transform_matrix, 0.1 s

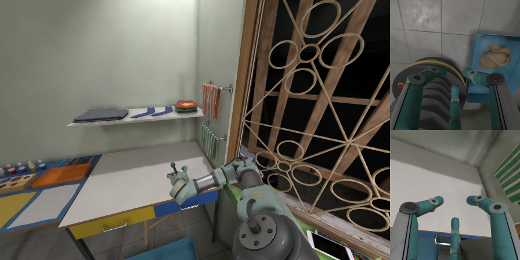R 520 -486 931, 67 -61 -43, -72 -68 -16, 52, tips 0 -34 146, 30 17 146, -29 17 147. L 341 207 490, 0 0 -100, 100 -2 0, 37, tips 0 26 146, 23 -14 146, -23 -13 147. Base. Head -52 24. Camera 82 -74 1482, 56 -72 -41, -79 -62 0
right matrix: 0.194 -0.718 0.669 0.520 -0.411 -0.678 -0.609 -0.486 0.891 -0.157 -0.427 0.931; gripper: 0.052; thumb: 0.000 -0.034 0.146; index: 0.030 0.017 0.146; middle: -0.029 0.017 0.147
left matrix: 0.019 1.000 -0.001 0.341 1.000 -0.019 -0.002 0.207 -0.002 -0.001 -1.000 0.490; gripper: 0.037; thumb: 0.000 0.026 0.146; index: 0.023 -0.014 0.146; middle: -0.023 -0.013 0.147
base: 0.000 0.000 0.000
head: -0.906 0.419

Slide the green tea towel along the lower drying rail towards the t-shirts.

done
